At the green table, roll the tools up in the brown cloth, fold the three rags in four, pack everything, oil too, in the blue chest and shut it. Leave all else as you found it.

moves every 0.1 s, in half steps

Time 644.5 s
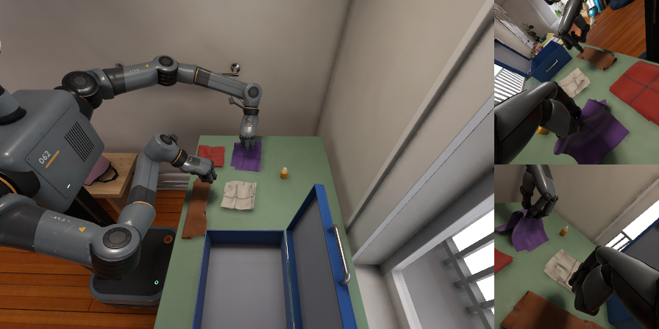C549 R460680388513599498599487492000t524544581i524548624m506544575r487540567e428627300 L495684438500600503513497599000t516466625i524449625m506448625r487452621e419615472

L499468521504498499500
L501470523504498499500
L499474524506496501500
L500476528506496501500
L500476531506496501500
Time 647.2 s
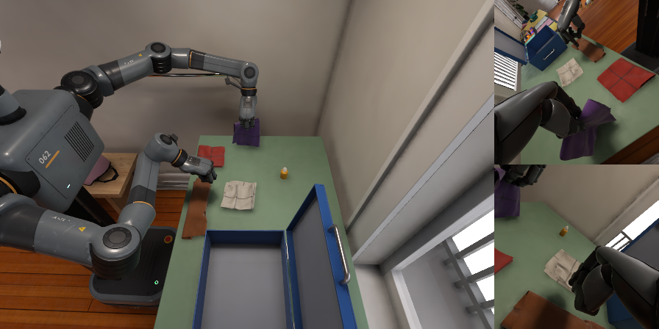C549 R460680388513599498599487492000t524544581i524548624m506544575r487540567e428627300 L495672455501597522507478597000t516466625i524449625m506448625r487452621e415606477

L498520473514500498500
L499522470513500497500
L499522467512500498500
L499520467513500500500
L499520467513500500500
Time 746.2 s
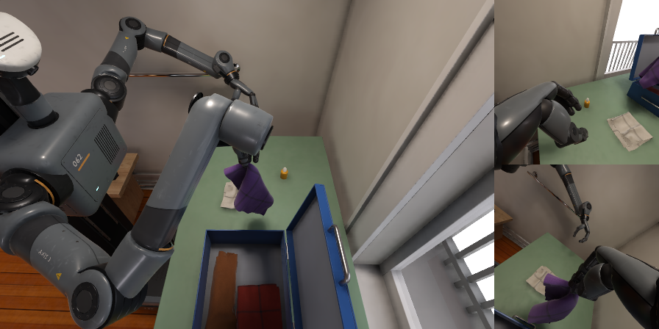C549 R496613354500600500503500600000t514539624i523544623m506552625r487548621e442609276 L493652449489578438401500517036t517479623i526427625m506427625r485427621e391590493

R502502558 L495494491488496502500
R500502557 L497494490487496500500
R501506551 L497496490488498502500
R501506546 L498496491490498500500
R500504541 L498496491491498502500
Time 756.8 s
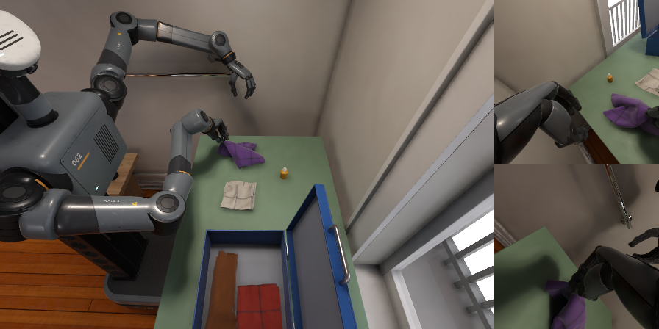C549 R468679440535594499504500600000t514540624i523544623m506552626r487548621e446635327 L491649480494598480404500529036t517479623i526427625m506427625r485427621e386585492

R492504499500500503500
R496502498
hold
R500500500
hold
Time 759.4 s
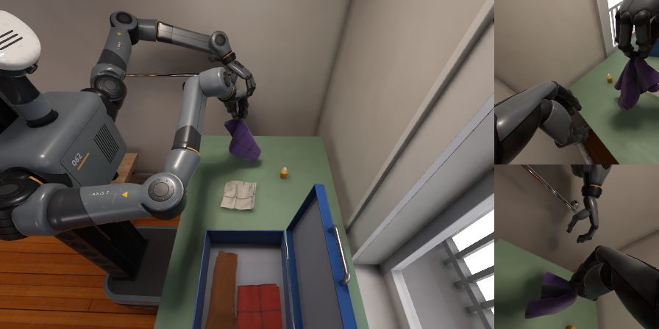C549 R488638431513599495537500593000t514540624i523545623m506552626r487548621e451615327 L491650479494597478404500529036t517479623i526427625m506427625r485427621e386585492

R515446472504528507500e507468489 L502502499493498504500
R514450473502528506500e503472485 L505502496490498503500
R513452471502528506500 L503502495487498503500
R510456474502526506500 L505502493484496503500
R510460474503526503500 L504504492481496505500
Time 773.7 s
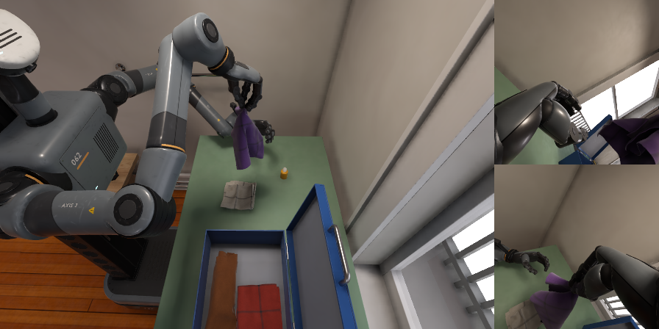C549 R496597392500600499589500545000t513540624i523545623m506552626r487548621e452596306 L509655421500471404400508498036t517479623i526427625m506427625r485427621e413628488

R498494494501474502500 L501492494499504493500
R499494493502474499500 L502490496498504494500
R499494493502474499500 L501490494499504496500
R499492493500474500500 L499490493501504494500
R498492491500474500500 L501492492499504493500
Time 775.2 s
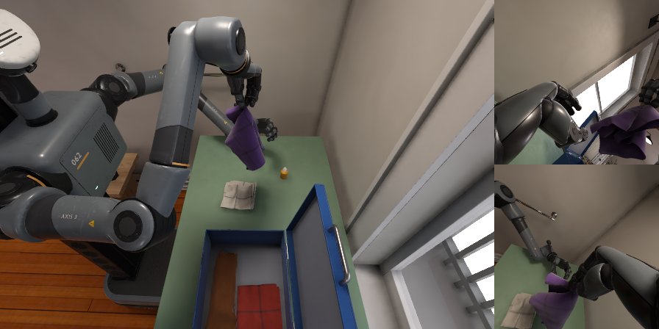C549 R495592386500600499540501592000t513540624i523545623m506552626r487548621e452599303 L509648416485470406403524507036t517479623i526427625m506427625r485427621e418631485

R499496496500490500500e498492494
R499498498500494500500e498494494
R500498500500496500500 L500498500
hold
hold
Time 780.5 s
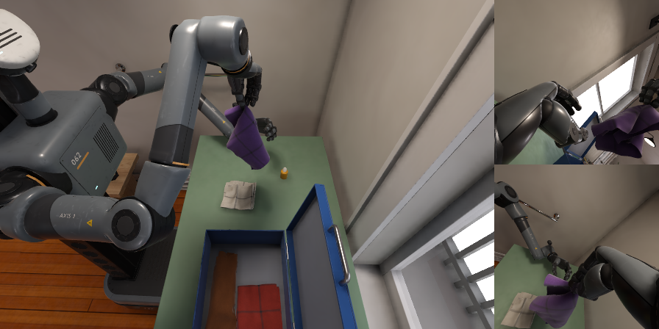C549 R495592386500600499538501592000t513540624i523545623m506552626r487548621e452598303 L509648416489470405403523504036t517479623i526427625m506427625r485427621e416630486

R500500503502514499500 L489502499498486510500
R500500503502516499500 L487502497499484511500
R501500502500516500500 L486502496497484513500
R501498502500516500500 L488500495497484513500
R503498500500516500500 L489500493497484513500
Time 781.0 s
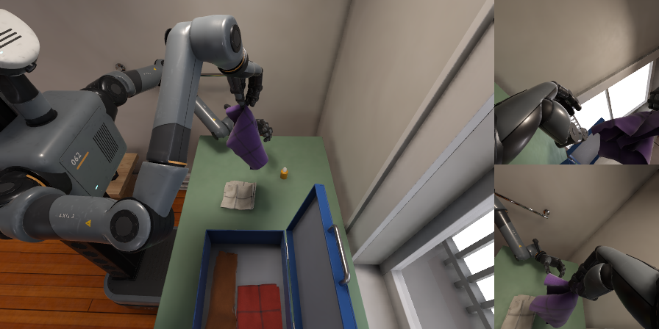C549 R495592387500600500551500586000t513540624i523545623m506552626r487548621e451598302 L506648415506468406401513489036t517479623i526427625m506427625r485427621e409628490

R503500500500516500500 L489500493496484511500
R501500502500516500500 L489502493496484511500
R503500503500516500500 L491502492496484511500
R503500503500516500500 L494500492496484511500
R503498503500516500500 L495498491496484511500
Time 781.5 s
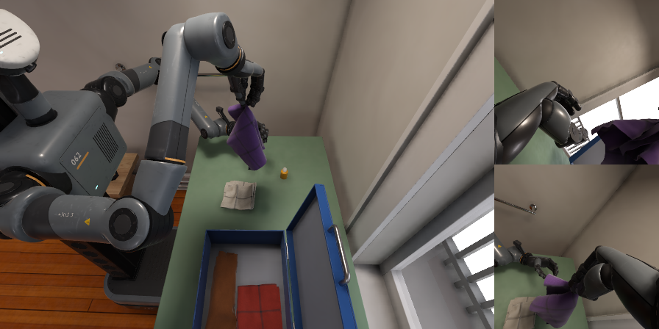C549 R496592388500600500563500577000t513540624i523545623m506552626r487548621e451597302 L505649414524466409403501474036t517479623i526427625m506427625r485427621e403627492

R501498502500518500500 L495500488495484512500e495492504
R501500502500518500500 L494500487495482512500
R501500502500516500500 L494498487495482509500
R503500503500516500500 L494498484493484511500
R501500504500516500500 L496498483493484511500
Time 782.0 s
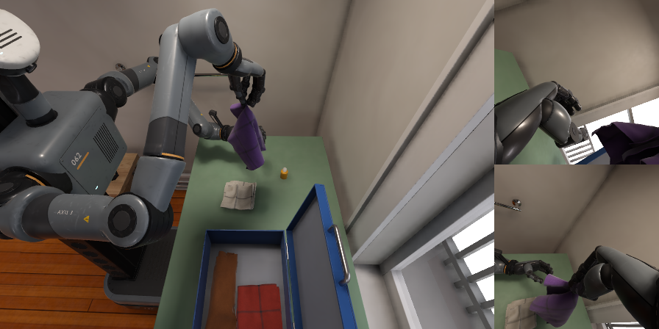C549 R497592388500600501575500566000t513540624i523545623m506552626r487548621e451596303 L504648411542465416409490459036t517479623i526427625m506427625r485427621e403626492

R501500504499516498500 L497496481493484511500
R501500502499516498500 L496496480492484509500
R501500502500516500500 L496496480492484509500
R501500502500516500500 L496498480494486508500
R501500502500512500500 L497498484495488507500
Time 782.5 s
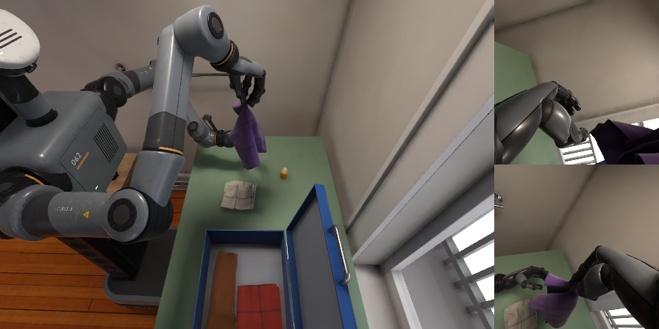C549 R497592389500600500584500554000t513540624i523545623m506552626r487548621e451595304 L503648406557464426418479447036t517479623i526427625m506427625r485427621e405629491

R501500502500508500500 L497498487495490507500
R501498502500506500500 L498498491495494504500
R498498501500504500500 L499498493497496503500
R498500501500502500500
hold
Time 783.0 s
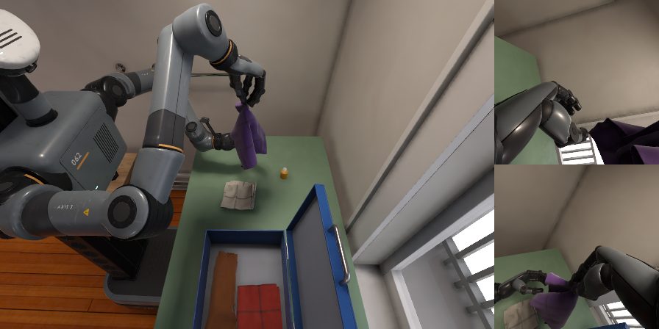C549 R498592389500600500587500550000t513540624i523545623m506552626r487548621e451594305 L503647404562464431422474443036t517479623i526427625m506427625r485427621e407631490

hold
hold
hold
hold
hold
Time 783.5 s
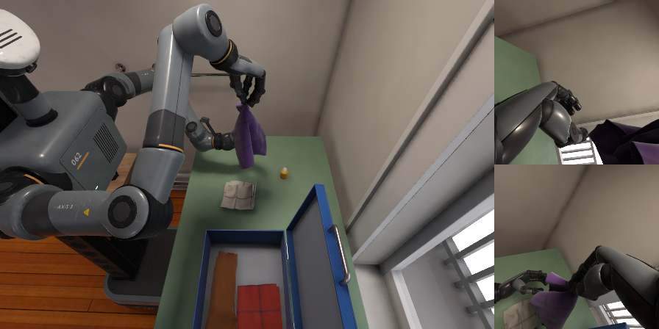C549 R498592389500600500587500550000t513540624i523545623m506552626r487548621e451594305 L503647404562464430422474443036t517479623i526427625m506427625r485427621e407631490

hold
hold
hold
hold
hold
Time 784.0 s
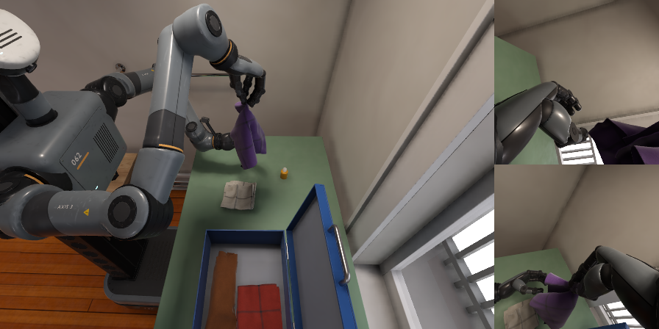C549 R498592389500600500587500550000t513540624i523545623m506552626r487548621e451594305 L503647404562464430422474443036t517479623i526427625m506427625r485427621e407631490

hold
hold
hold
hold
hold
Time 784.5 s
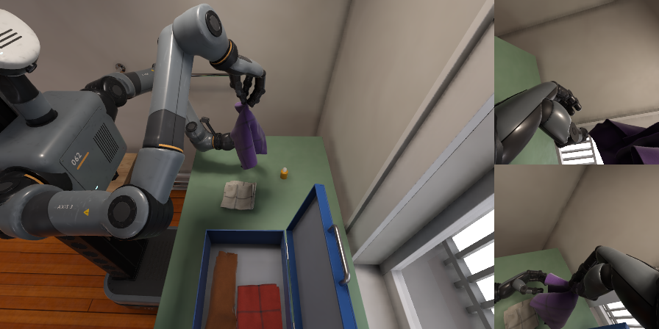C549 R498592389500600500587500550000t513540624i523545623m506552626r487548621e451594305 L503647404562464430422474443036t517479623i526427625m506427625r485427621e407631490

hold
hold
hold
hold
hold
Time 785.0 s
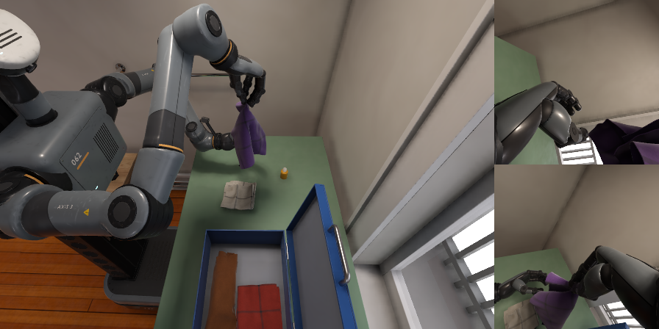C549 R498592389500600500587500550000t513540624i523545623m506552626r487548621e451594305 L503647404562464430422474443036t517479623i526427625m506427625r485427621e407631490

hold
hold
hold
hold
hold
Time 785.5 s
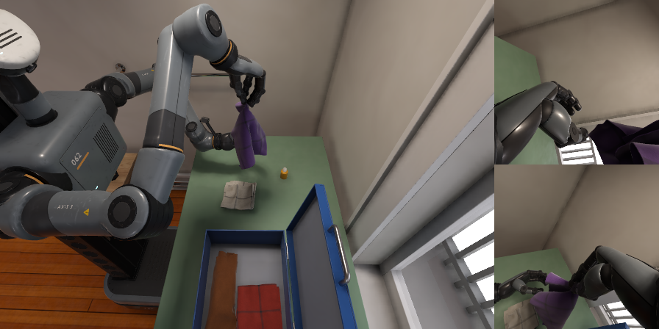C549 R498592389500600500587500550000t513540624i523545623m506552626r487548621e451594305 L503647404562464430422474443036t517479623i526427625m506427625r485427621e407631490

hold
hold
hold
hold
hold
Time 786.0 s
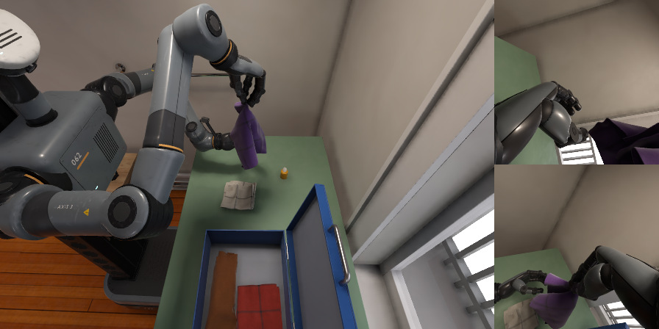C549 R498592389500600500587500550000t513540624i523545623m506552626r487548621e451594305 L503647404562464430422474443036t517479623i526427625m506427625r485427621e407631490

hold
hold
hold
hold
hold
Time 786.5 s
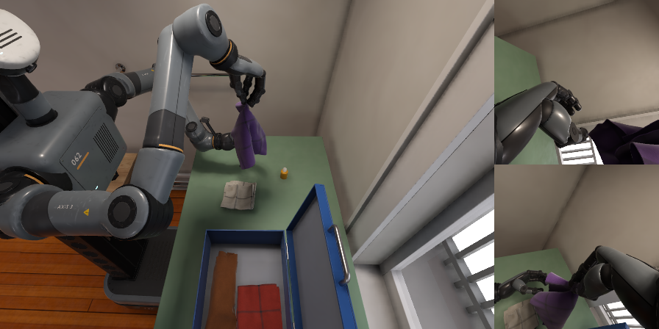C549 R498592389500600500587500550000t513540624i523545623m506552626r487548621e451594305 L503647404562464430422474443036t517479623i526427625m506427625r485427621e407631490

hold
hold
hold
hold
L502498499
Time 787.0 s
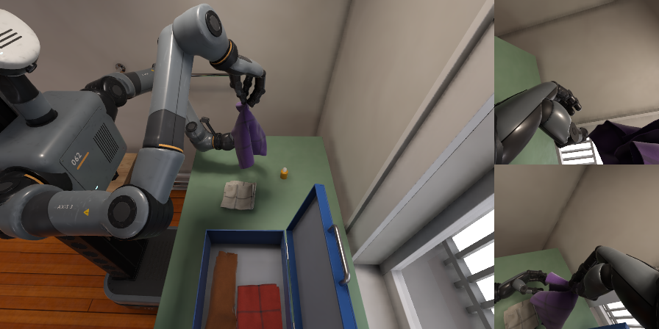C549 R498592389500600500587500550000t513540624i523545623m506552626r487548621e451594305 L503647404562464430422474443036t517479623i526427625m506427625r485427621e407631490

L503498495
L507496489
L510494487
L511492485
L511490485
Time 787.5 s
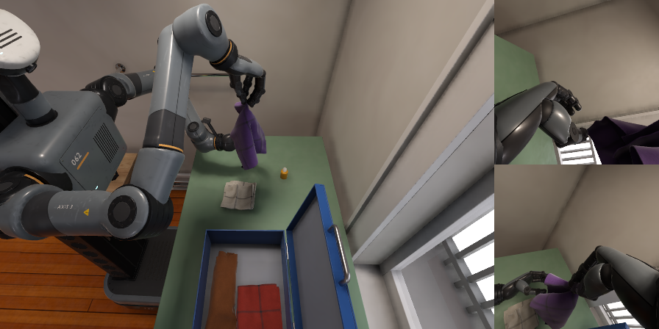C549 R498592389500600500587500550000t513540624i523545623m506552626r487548621e451594305 L505646401562464430422474443036t517479623i526427625m506427625r485427621e410633488

L511490485
L513492484
L513492484
L513490484
L512490483
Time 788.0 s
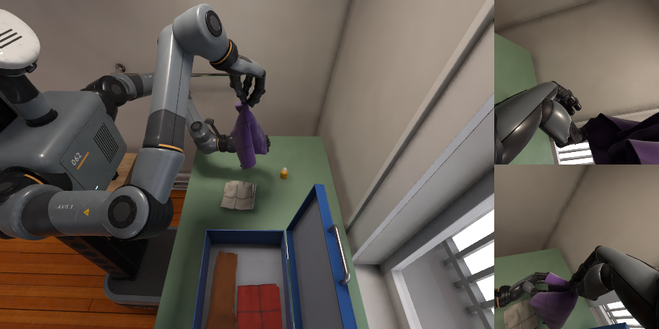C549 R498592389500600500587500550000t513540624i523545623m506552626r487548621e451594305 L509644397562464430422474443036t517479623i526427625m506427625r485427621e413634486

L510490484
L511492485
L510494487
L508494491
L505496493
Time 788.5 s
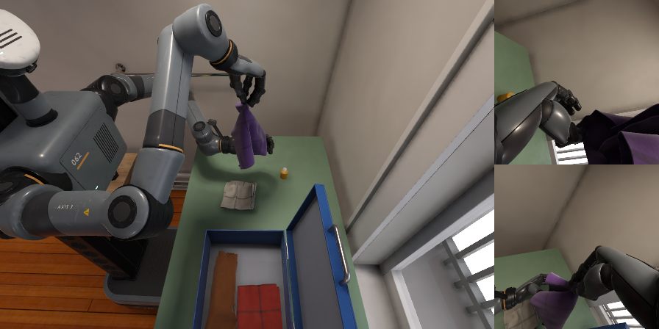C549 R498592389500600500587500550000t513540624i523545623m506552626r487548621e451594305 L512642393562464430422474444036t517479623i526427625m506427625r485427621e417636483

L503498497500498500500
L500500500
hold
hold
hold
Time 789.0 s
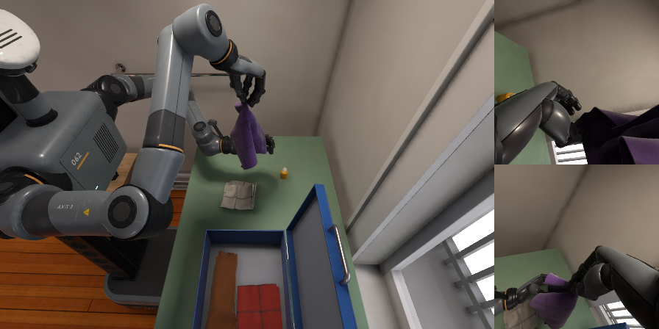C549 R498592389500600500587500550000t513540624i523545623m506552626r487548621e451594305 L512642393563464431422474443036t517479623i526427625m506427625r485427621e417636483

hold
hold
hold
hold
hold
hold
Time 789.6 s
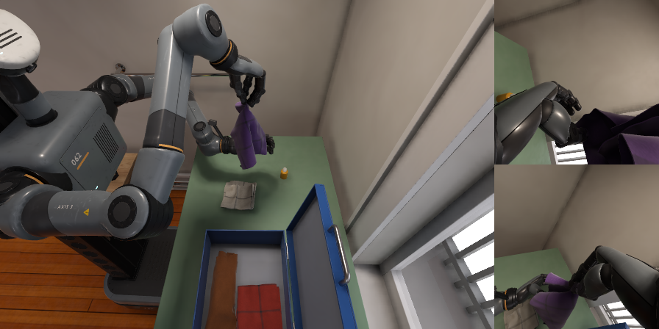C549 R498592389500600500587500550000t513540624i523545623m506552626r487548621e451594305 L512642393563464431422474443036t517479623i526427625m506427625r485427621e417636483

hold
hold
hold
hold
Lt500495500i500505500m500505500r500505500
hold
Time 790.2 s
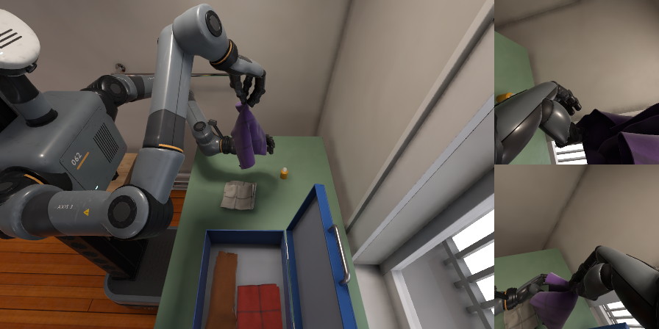C549 R498592389500600500587500550000t513540624i523545623m506552626r487548621e451594305 L512642393563464431422474443034t517478623i526428625m506428625r485428621e417636483

Lt500495500i500505500m500505500r500505500
Lt500496500i500505500m500505500r500505500
Lt500496500i500505500m500505500r500505500
Li500505500m500505500r500505500
Lt500496500i500505500m500505500r500505500
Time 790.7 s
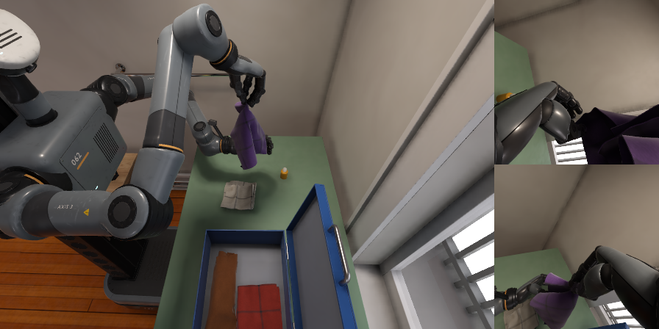C549 R498592389500600500587500550000t513540624i523545623m506552626r487548621e451594305 L512642393563464431422474443018t517471623i525437625m506436625r486436621e417636483

Lt500496500i499505500m500505500r500505500
Lt500496500i499505500m500505500r500505500
Lt500496500i499506500m500505500r500505500
Lt500496500i499506500m500506500r500505500
Lt500496500i499506500m500506500r500505500
